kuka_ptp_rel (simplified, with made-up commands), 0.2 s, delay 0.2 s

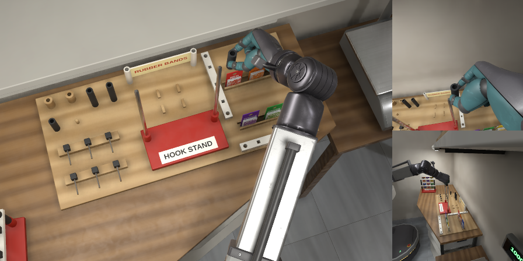R joints 42 108 200 41 -75 3, 692 -372 378, 32 56 -77, 86 -50 -1, 0, tips 15 35 122, 16 62 122, 7 33 75, -8 29 68, -17 31 60. Torso joints 636. Camera 230 -79 1324, 33 -15 -93, -39 -92 1

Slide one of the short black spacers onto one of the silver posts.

PTP_REL {A1 -0.44, A2 0.08, A3 -0.8, A4 -0.43, A5 0.22, A6 0.28}
GRIP(0.1)
SET_thumb({thumb_x -0.5, thumb_y -3.8, thumb_z 2.0})
SET_index({index_x -0.5, index_y 4.7, index_z 1.5})
